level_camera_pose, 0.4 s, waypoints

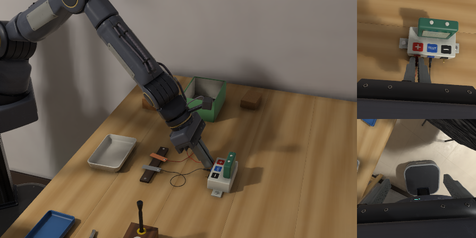R -506 449 823, 0 100 0, -94 0 -35, 110. L 75 699 916, 53 83 -17, -31 0 -95, 5. Camera 724, 0 53 85, 100 0 0
R373612456500600500406500465110 L519675479553583483469500405005

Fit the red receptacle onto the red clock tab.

L518675479553583483469500405021
